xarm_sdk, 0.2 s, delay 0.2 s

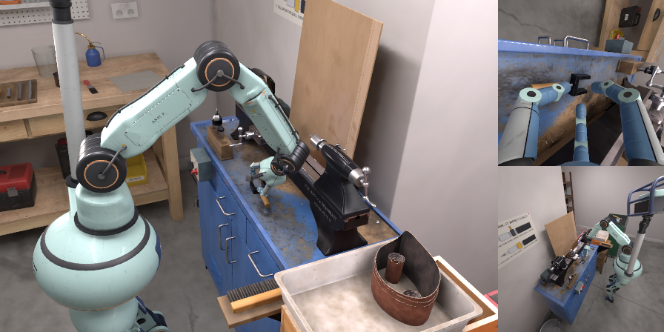R 471 100 927, -9 68 -73, 40 69 60, 37, tips 0 -27 147, 23 13 147, -23 13 146. Base. Camera -34 -1054 1755, 32 79 -52, 93 -37 0
arm.set_servo_cartesian([471.3, 100.2, 927.5, 140.5, -19.5, 165.4])
arm.set_gripper_position(223)
arm.move_thumb(0.0, -26.7, 146.7)
arm.move_index(22.8, 13.2, 146.9)
arm.move_middle(-23.2, 13.4, 146.3)
base.move(0.0, 0.0, 0.0)

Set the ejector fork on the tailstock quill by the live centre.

arm.set_servo_cartesian([469.6, 99.4, 921.3, 153.7, -2.6, 190.2])
arm.set_gripper_position(227)
arm.move_thumb(0.0, -27.7, 147.2)
arm.move_index(22.8, 13.3, 146.8)
arm.move_middle(-23.4, 13.8, 146.5)
